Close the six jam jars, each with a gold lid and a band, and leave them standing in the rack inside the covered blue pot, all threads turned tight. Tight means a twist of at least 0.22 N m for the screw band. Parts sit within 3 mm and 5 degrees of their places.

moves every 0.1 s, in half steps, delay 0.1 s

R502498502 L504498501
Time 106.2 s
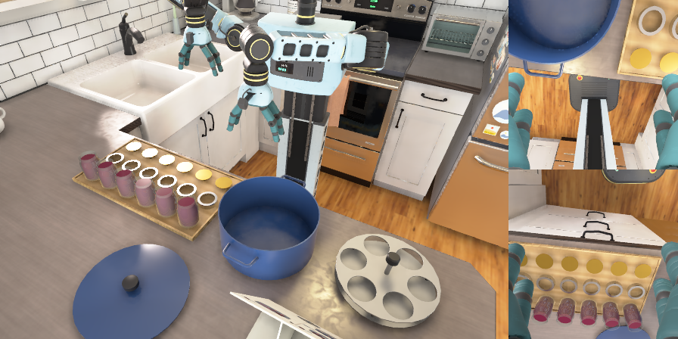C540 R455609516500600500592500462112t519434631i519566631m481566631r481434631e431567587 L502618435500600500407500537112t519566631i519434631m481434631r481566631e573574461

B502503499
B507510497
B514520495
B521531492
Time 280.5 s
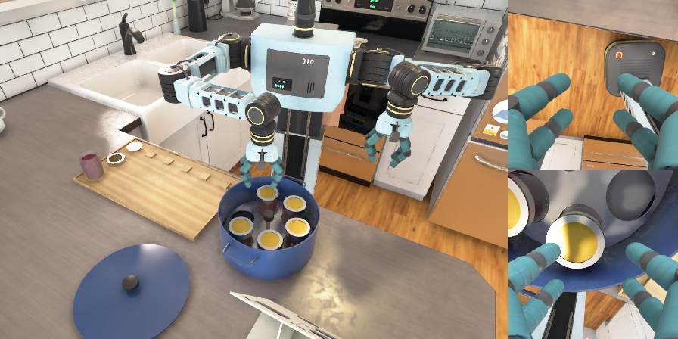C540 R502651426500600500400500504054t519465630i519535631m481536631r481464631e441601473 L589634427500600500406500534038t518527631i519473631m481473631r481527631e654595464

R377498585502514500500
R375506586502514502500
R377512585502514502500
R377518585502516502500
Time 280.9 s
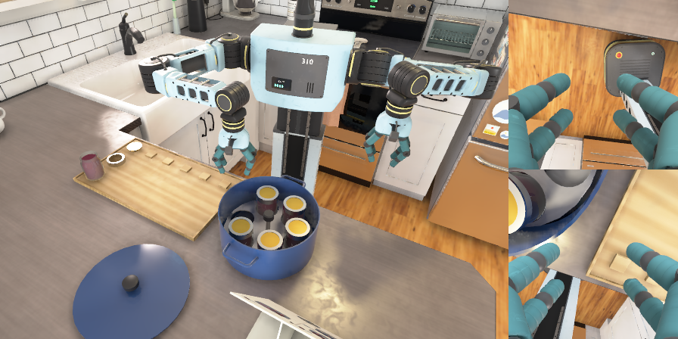C540 R482651439500600499401500512055t519464631i519536631m481537631r481464631e424602489 L589634428500600500406500534038t518527631i519473631m481473631r481527631e654595464

R378522587502516500500i500499500m500499500r500501500
R378522587502514500500t500505500i500493500m500493500r500507500
R378524587502514502500t500502500i500498500m500497500r500502500
R379524585502514502500t500506499i500491499m500491499r500509499
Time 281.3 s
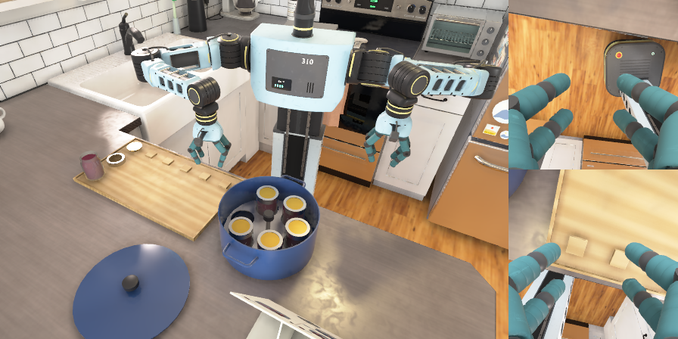C540 R465655451501600499402501520051t519466631i519533631m481534631r481467631e415603506 L589634428500600500406500534038t518527631i519473631m481473631r481527631e654595464

R379524585502514502500t500499500i500501500m500501500r500499500
R379524585502514502500
R379524585502514502500
R379524585500516502500
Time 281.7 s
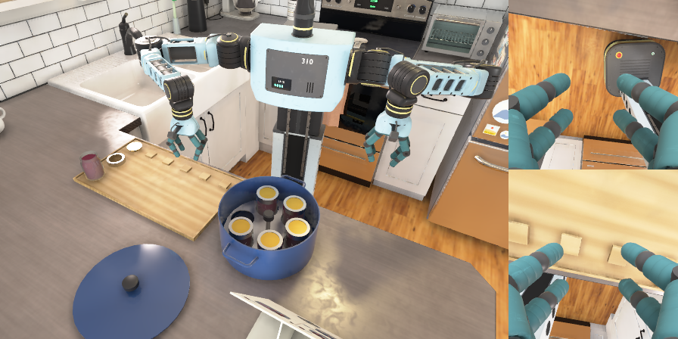C540 R442659466500600500404501528050t519467631i519532631m481533631r481468631e412601537 L589634428500600500406500534038t518527631i519473631m481473631r481527631e654595464

R379524585500516502500
R381524585500514502500e531484609
R381524585500514500500e536488594
R381524583500514500500e537492581
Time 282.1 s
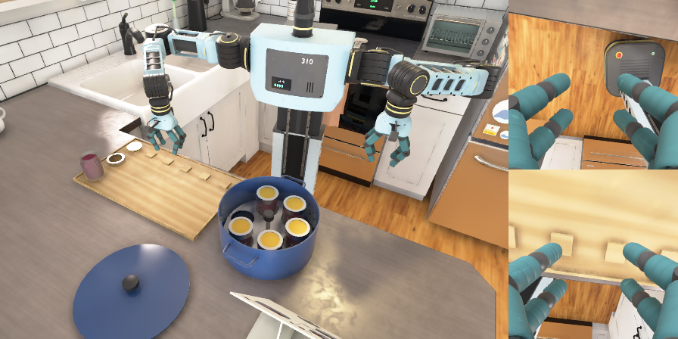C540 R425663478500600500406500535051t519466631i519533631m481534631r481467631e415598552 L589634428500600500406500534038t518527631i519473631m481473631r481527631e654595464

R381524583500514500500
R381524583500514502500
R381522583500514502500
R383522582500514502500
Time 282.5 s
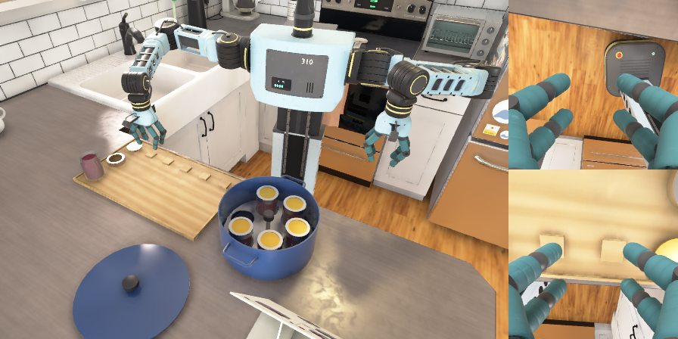C540 R403667493501600499410501543051t519466631i519533631m481534631r481467631e422596566 L588634428500600500406500534038t518527631i519473631m481473631r481527631e654595463

R390520577500514502500e513502520
R409518564500512502500
R433512549500508502500
R460508530
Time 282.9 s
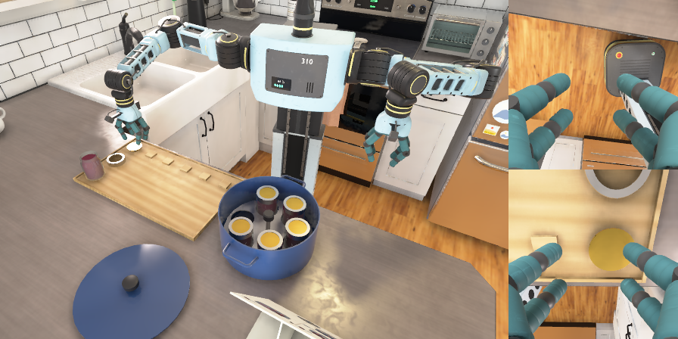C540 R388670503501600499413501549051t519466631i519533631m481534631r481467631e424596568 L588634428500600500406500534038t518527631i519473631m481473631r481527631e654595463

hold
hold
R500498502
hold
hold
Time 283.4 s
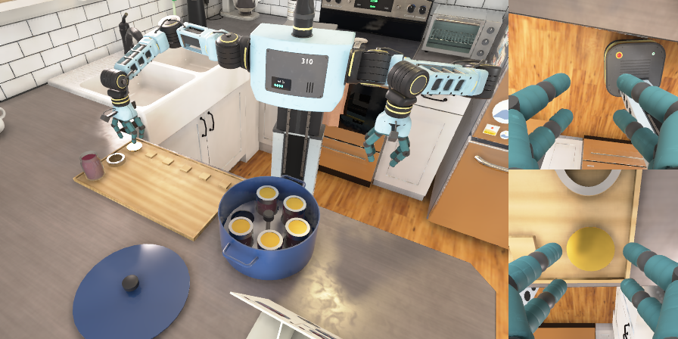C540 R384671506500600499413501550051t519466631i519533631m481534631r481467631e424596569 L588634428500600500406500534038t518527631i519473631m481473631r481527631e654595463

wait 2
R504498499
hold
R504498499
hold
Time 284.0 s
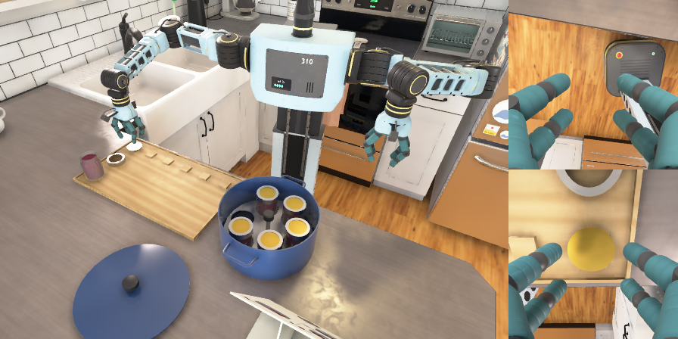C540 R385671506500600499413501550051t519466631i519533631m481534631r481467631e424596569 L588634428500600500406500534038t518527631i519473631m481473631r481527631e654595463

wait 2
R502514502
R504532501
R504546501500502502500
R504550501
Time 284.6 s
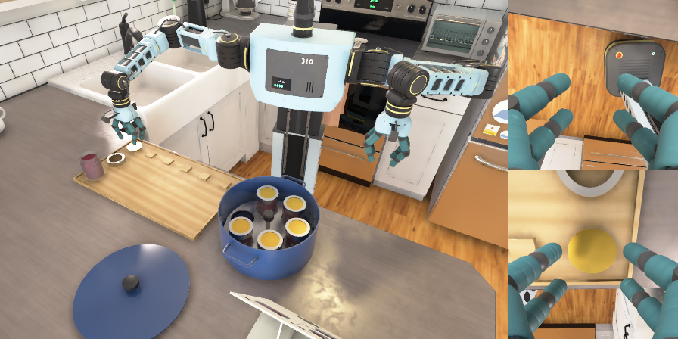C540 R385674506500600500413501550051t519466631i519533631m481534631r481467631e423596568 L588634428500600500406500534038t518527631i519473631m481473631r481527631e654595463

R504546501
R503536504500500500500
R503522504
hold
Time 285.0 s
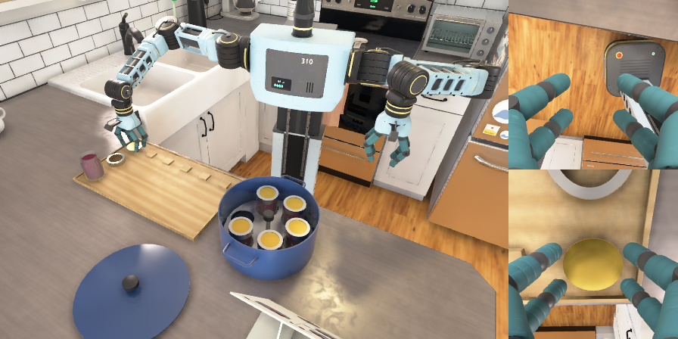C540 R385682506500600500414500551051t519466631i519533631m481534631r481467631e422597566 L588634428500600500406500534038t518527631i519473631m481473631r481527631e654595463

hold
Rt500505500i500495500m500495500r500505500
hold
Rt500505500i500495500m500495500
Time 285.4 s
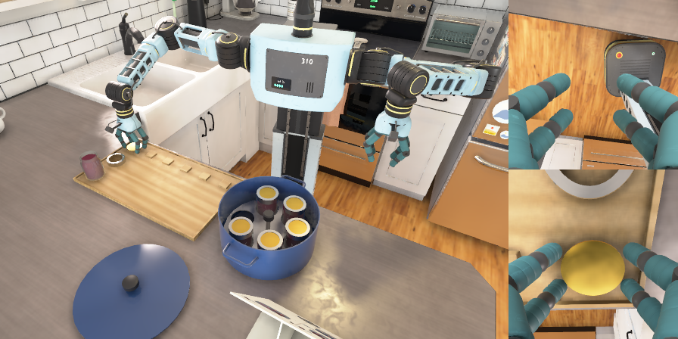C540 R385682506500600500414500551047t519468631i519531631m481532631r481469631e422597566 L588634428500600500406500534038t518527631i519473631m481473631r481527631e654595463

Ri500500501m500495500r500501500
Rt500501500i500498500m500498500r500501500
Rm500499500
Rr500502500
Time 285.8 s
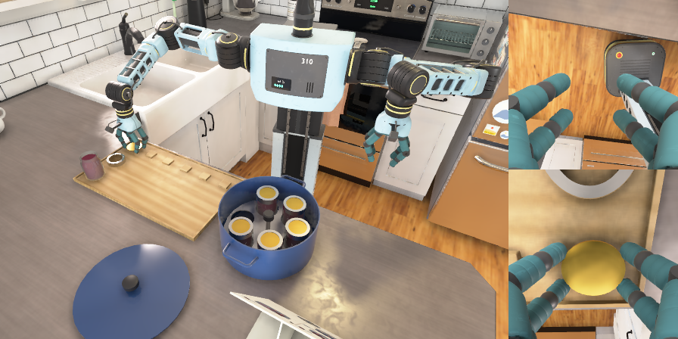C540 R385682506500600500414500551044t519470631i519530631m481530631r481470631e422597566 L588634428500600500406500534038t518527631i519473631m481473631r481527631e654595463

hold
hold
R500486500
R497472494
R491452481
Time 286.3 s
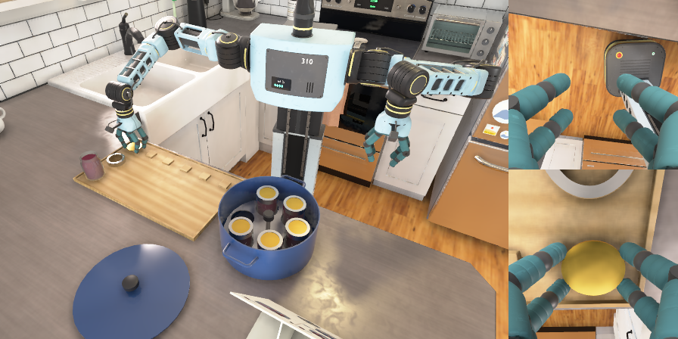C540 R385682506500600500414500551044t519470631i519530631m481530631r481470631e422597566 L588634428500600500406500534038t518527631i519473631m481473631r481527631e654595463

R481440467
R470428448
R462420433
R456416422
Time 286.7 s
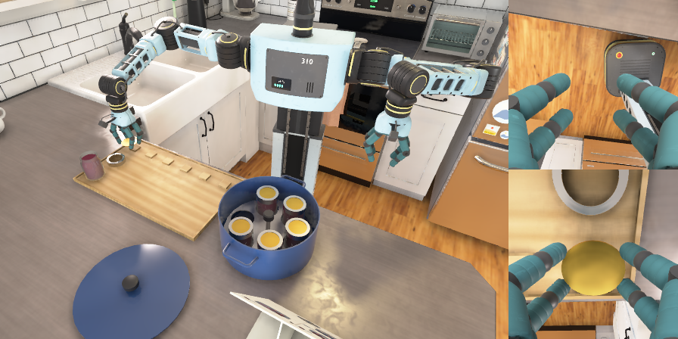C540 R381672500500600500414500551044t519470631i519530631m481530631r481470631e420597562 L588634428500600500406500534038t518527631i519473631m481473631r481527631e654595463

R453418416
R450428410
R447440405
R447456405
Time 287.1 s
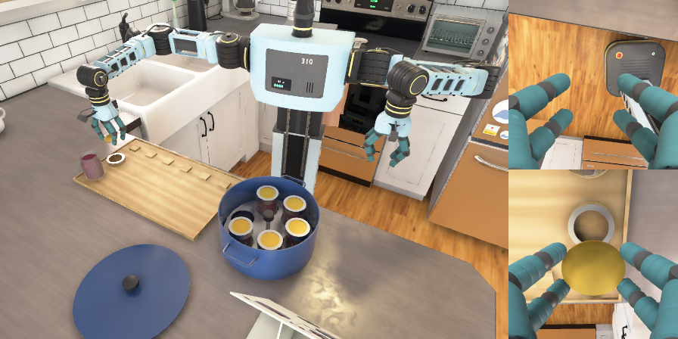C540 R373659486501600500414501551044t519470631i519530631m481530631r481470631e414599548 L588634428500600500406500534038t518527631i519473631m481473631r481527631e654595463

R449468407
R458478423
R469486442
R483492468
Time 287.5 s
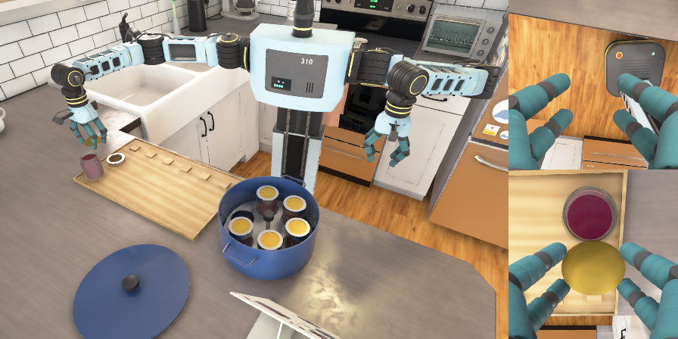C540 R365654471501600500414501551044t519470631i519530631m481530631r481470631e411601531 L588634427500600500406500534038t518527631i519473631m481473631r481527631e654595464

hold
hold
hold
hold
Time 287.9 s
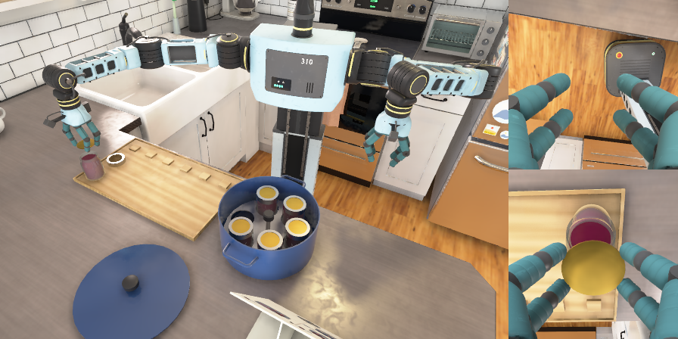C540 R363653468500600500414501551044t519470631i519530631m481530631r481470631e411601528 L588634428500600500406500534038t518527631i519473631m481473631r481527631e654595464

hold
R499512492e500496486 Le500500500
R498528484
R498538484
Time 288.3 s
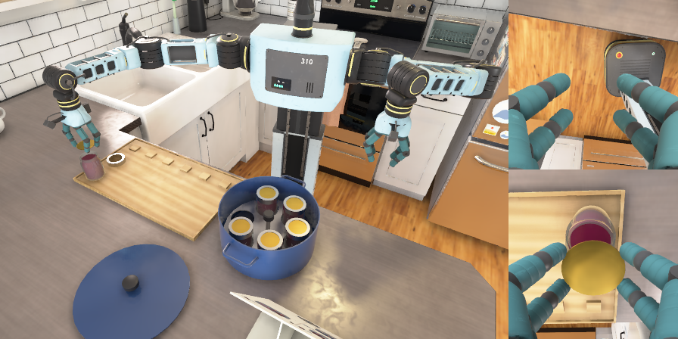C540 R363655467500600500414500551044t519470631i519530631m481530631r481470631e411601527 L588634428500600500406500534038t518527631i519473631m481473631r481527631e654595464

R499542490
R502538498
R502530500i500499500r500501500
R502518502m500499500
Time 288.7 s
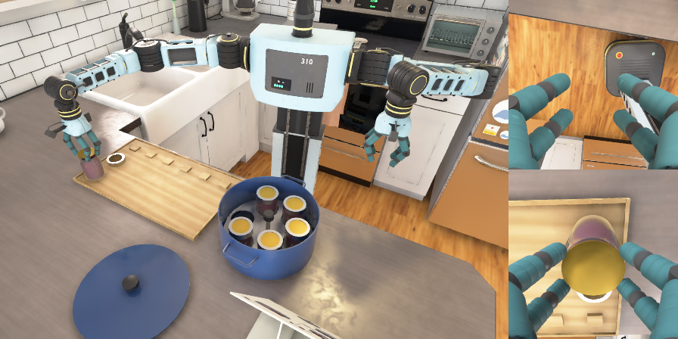C540 R362662466500600500414500551044t519470631i519530631m481530631r481470631e411602525 L588634428500600500406500534038t518527631i519473631m481473631r481527631e654595464

R502508502t500499500i500501500m500501500r500499500
Rt500496500i500503500m500504500r500497500
Rt500494500i500506500m500506500r500494500
Rt500493500i500507500m500506500r500493500
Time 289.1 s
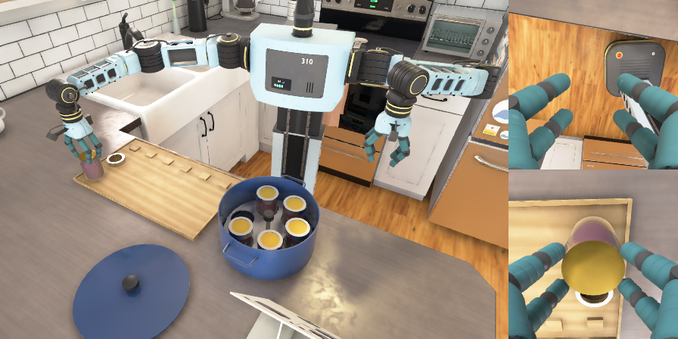C540 R362663466500600500414500551049t519467631i519532631m481533631r481468631e411603525 L588634428500600500406500534038t518527631i519473631m481473631r481527631e654595464

Rt500496500i500505500r500495500
hold
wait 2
R502484502
R503472506
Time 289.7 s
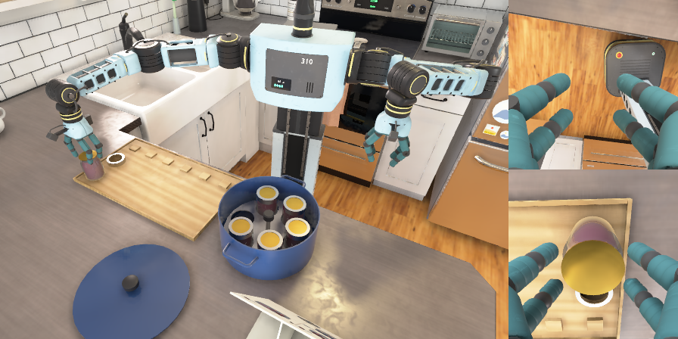C540 R362663466500600500414500551058t519463631i519537631m481537631r481463631e411603525 L588634428500600500406500534038t518527631i519473631m481473631r481527631e654595464

R514466524
R527468546
R541480573
R550498590
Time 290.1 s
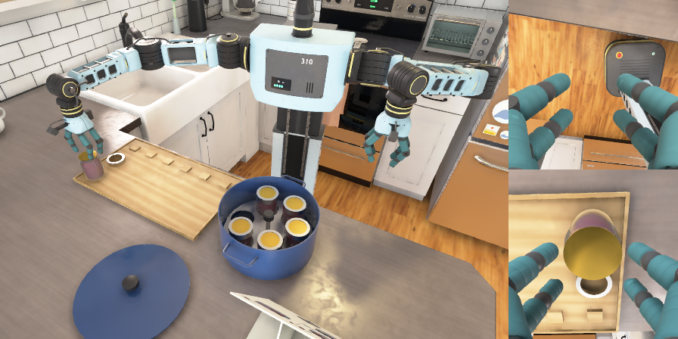C540 R365658470500600500414500551058t519463631i519537631m481537631r481463631e411601534 L588634427500600500406500534038t518527631i519473631m481473631r481527631e654595464

R548524588
R542546575
R530554552
R521548533
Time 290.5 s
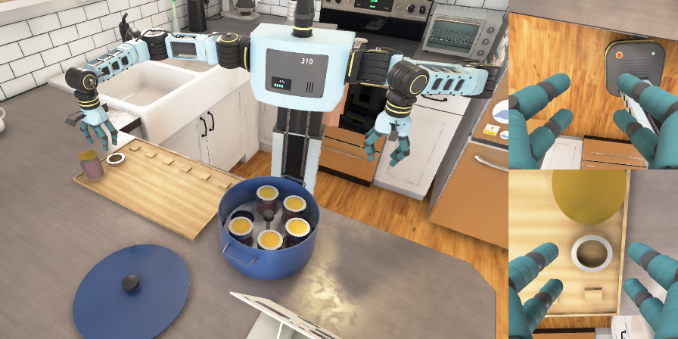C540 R372662483499600499414499551058t519463631i519537631m481537631r481463631e414599548 L589634428500600500406500534038t518527631i519473631m481473631r481527631e654595463

R511530517
R507514509
hold
R503500504
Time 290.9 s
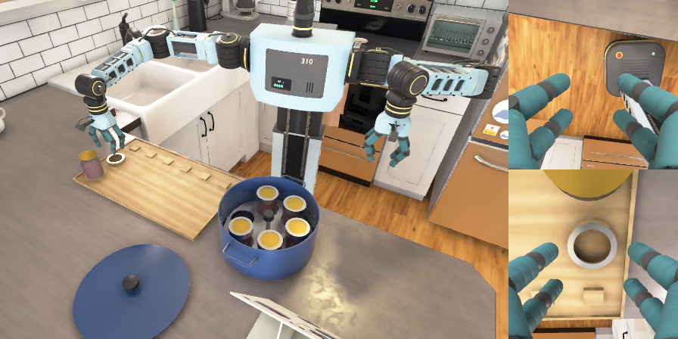C540 R373667485500600500414500551058t519463631i519537631m481537631r481463631e414599549 L588634428500600500406500534038t518527631i519473631m481473631r481527631e654595463

hold
hold
R502516502
R502536502
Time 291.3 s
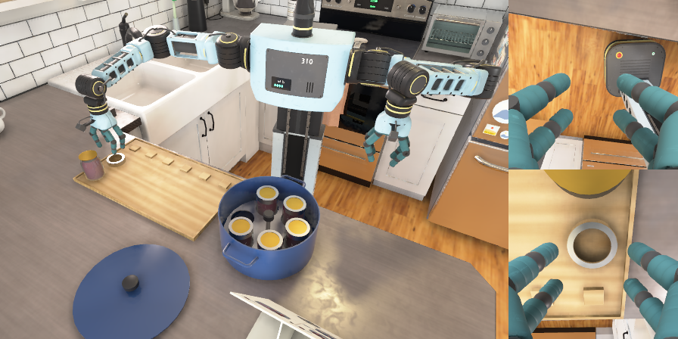C540 R374668486500600500414500551058t519463631i519537631m481537631r481463631e414599549 L588634428500600500406500534038t518527631i519473631m481473631r481527631e654595463

R502558502
R502568502
R502564502
R502552502
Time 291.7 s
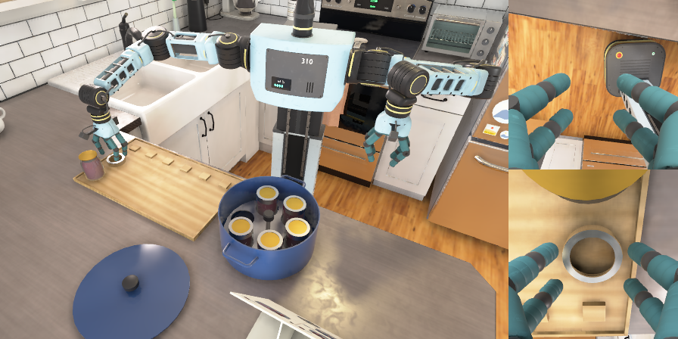C540 R374678486500600500414500551058t519463631i519537631m481537631r481463631e414600547 L588634428500600500406500534038t518527631i519473631m481473631r481527631e654595464

R502532502
hold
hold
Rt500505500i500495500m500495500r500505500
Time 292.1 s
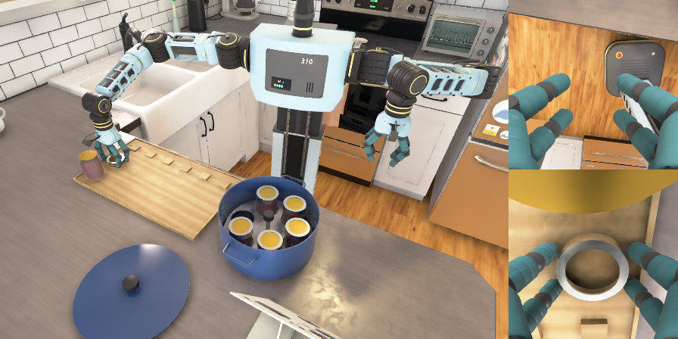C540 R374683486500600500414500551058t519463631i519537631m481537631r481463631e413601546 L588634428500600500406500534038t518527631i519473631m481473631r481527631e654595464

hold
Rt500505500r500505500
Rt500501500i500499500m500499500r500501500
Rt500506498i500490498m500490498r500510498
Rt500512497i500481496m500480496r500519496
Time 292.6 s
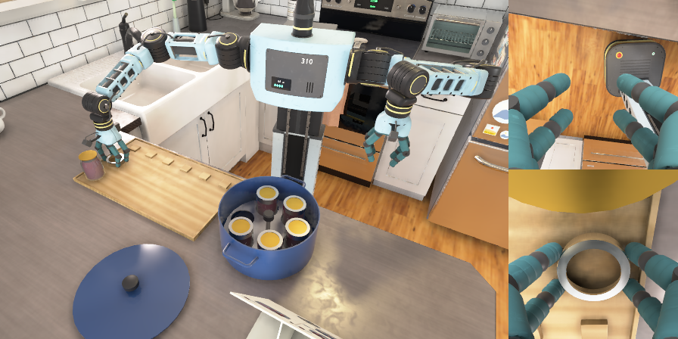C540 R374683486500600500414500551051t519467631i519534631m481534631r481466631e413601546 L588634428500600500406500534038t518527631i519473631m481473631r481527631e654595464

Rt500516496i500475493m500474493r500525494
Ri500476494
Rm500476494
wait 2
R502484502
R502464502500498500500
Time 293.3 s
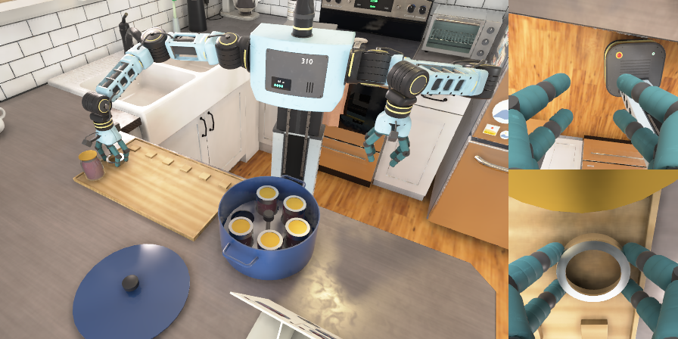C540 R374683486500600500414500551047t519469630i519532631m481532631r481468631e413601546 L588634428500600500406500534038t518527631i519473631m481473631r481527631e654595464

R500438500500496500500
R500416498500486500500
R497396494502458500500
R494388487502428500500
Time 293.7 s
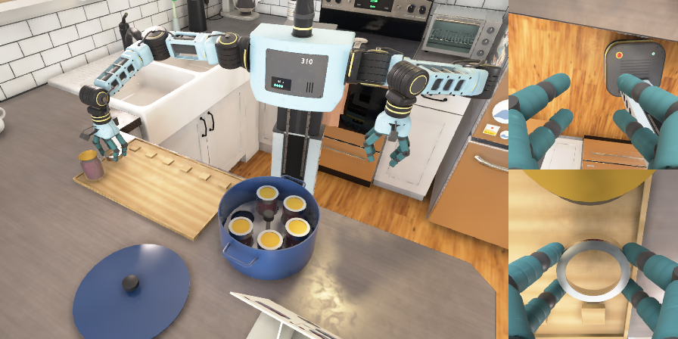C540 R374672485500600500411500546047t519469630i519532631m481532631r481468631e414599549 L588634428500600500406500534038t518527631i519473631m481473631r481527631e654595463

R480404465502404500500
R469430440500392500500
R457460417500392500500
R452482410500400500500e485512387
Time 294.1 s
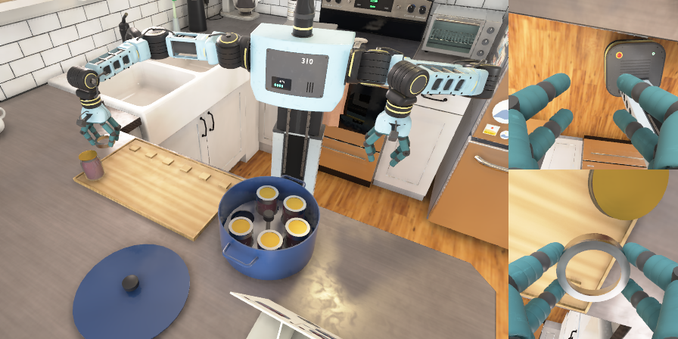C540 R370658479500600500400500496047t520469630i519532631m481532631r481468631e412600540 L589634428500600500406500534038t518527631i519473631m481473631r481527631e654595463

R460496423500420500500e490506396
R471502444500440502500
R483500468501464504500
hold
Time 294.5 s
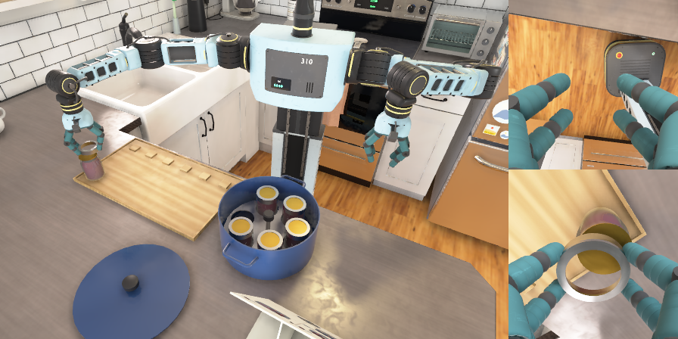C540 R364657468501600500410501456047t520469630i519532631m481532631r481468631e411601528 L588634427500600500406500534038t518527631i519473631m481473631r481527631e654595464

hold
hold
hold
R502500500500498500500
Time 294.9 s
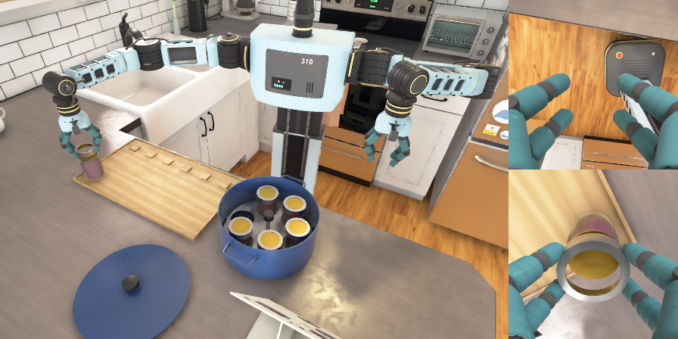C540 R363657466500600500414500450047t520469630i519532631m481532631r481468631e411601525 L588634428500600500406500534038t518527631i519473631m481473631r481527631e654595464

R502506502498490500500
R504514501498482500500
R502520502500474500500
R502522502500474500500
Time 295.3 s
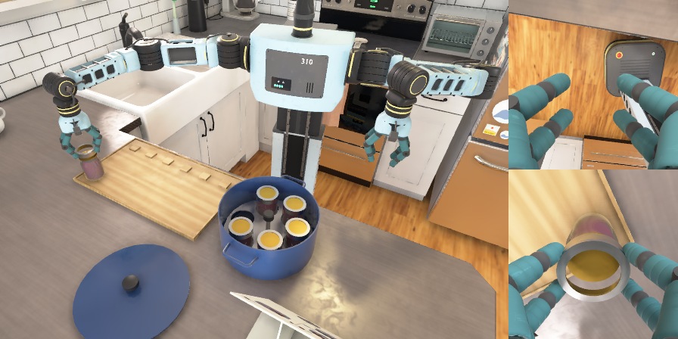C540 R363659466500600500417500444047t520469630i519532631m481532631r481468631e411602525 L588634428500600500406500534038t518527631i519473631m481473631r481527631e654595464

R502522502500480500500
R502520502500496500500
R502514502500540500500
R502510502498588500500
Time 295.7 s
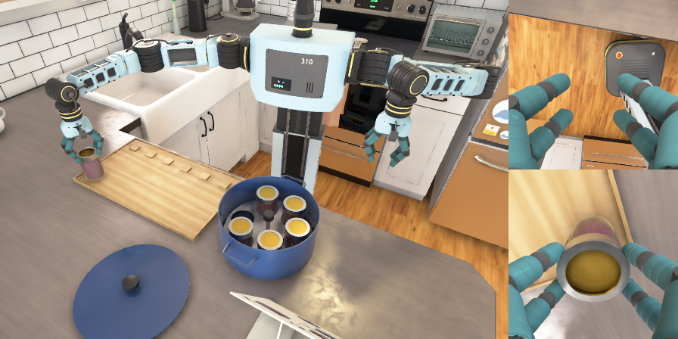C540 R363662466500600500422500438047t520469630i519532631m481532631r481468631e411603525 L588634428500600500406500534038t518527631i519473631m481473631r481527631e654595464

R502510502498622500500
R502508502500638500500
R502506502500644500500
R500504502500646500500
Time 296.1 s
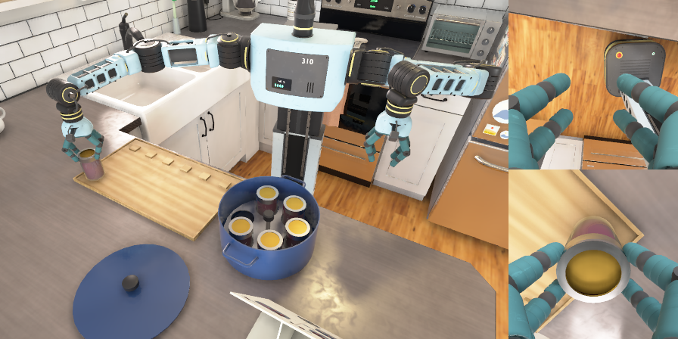C540 R363663466500600500400500498047t520469630i519532631m481532631r481468631e411603524 L589634428500600500406500534038t518527631i519473631m481473631r481527631e654595463

R500506502500646500500
R500506502500646500500
R500506502500646500500
R500506502498646500500
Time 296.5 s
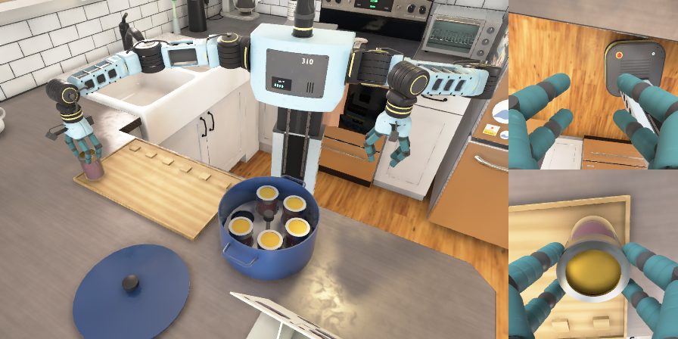C540 R363663466500600500423500564047t520469630i519532631m481532631r481468631e411603524 L589634428500600500406500534038t518527631i519473631m481473631r481527631e654595463

R500504502498644500500
R500506502500644500500
R500506502500646500500
R500506502500646500500
